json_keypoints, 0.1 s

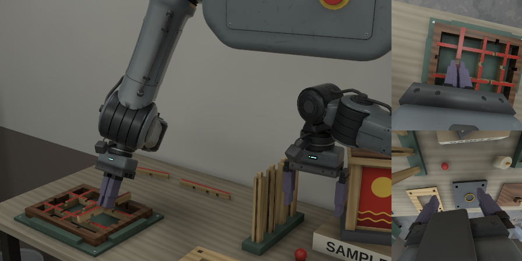R 121 17 178, 0 0 -100, 0 -100 0, 94. L 97 536 63, -43 6 -90, 13 99 0, 8. Base. Camera -860 -285 660, 82 48 -31, 51 -86 0
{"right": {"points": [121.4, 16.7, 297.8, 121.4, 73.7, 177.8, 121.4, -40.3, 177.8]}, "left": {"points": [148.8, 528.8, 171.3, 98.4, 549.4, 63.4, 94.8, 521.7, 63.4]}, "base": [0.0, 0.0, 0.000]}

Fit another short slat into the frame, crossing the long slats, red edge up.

{"right": {"points": [121.2, 16.2, 297.8, 121.2, 73.2, 177.8, 121.2, -40.8, 177.8]}, "left": {"points": [145.2, 531.8, 164.4, 94.4, 547.9, 56.4, 92.0, 528.0, 56.4]}, "base": [-0.1, 0.0, 0.000]}
